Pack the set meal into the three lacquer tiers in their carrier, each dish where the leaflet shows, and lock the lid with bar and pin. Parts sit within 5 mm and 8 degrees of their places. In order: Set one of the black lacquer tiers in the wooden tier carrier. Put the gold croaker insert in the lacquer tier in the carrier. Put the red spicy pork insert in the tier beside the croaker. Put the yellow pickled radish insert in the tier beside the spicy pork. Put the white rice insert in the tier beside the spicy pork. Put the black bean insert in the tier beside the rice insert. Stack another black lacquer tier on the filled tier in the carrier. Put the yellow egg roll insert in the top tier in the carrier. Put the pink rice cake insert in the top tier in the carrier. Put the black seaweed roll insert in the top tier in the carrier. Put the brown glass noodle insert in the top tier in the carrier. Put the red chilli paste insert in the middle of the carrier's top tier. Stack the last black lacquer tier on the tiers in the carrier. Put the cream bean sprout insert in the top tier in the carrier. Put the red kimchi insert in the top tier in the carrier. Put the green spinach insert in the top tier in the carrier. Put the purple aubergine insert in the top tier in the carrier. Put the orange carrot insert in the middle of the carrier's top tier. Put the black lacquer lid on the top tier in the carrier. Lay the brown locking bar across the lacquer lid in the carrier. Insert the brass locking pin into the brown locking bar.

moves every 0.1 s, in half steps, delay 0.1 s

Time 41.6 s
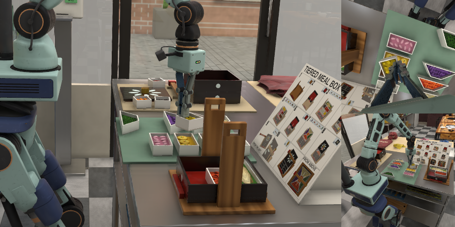C516 R515614641500600500437500578002e458484672

R477496372500530500500e511514454
R484498372498530501500
R497496370497530500500
R514498372499528498500
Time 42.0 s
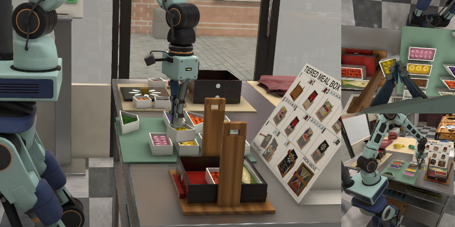C516 R510613613499600500457499590002e460487661

R528498371500524500500
R540504377498522501500
R547508380497522500500
R546512388498520497500
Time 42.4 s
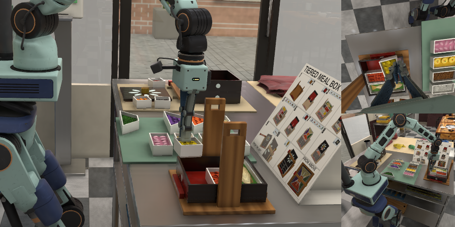C516 R517613586498600501474499597002e467499646

R541514402498516497500
R531512432498512497500
R520508460499508498500
R510502483
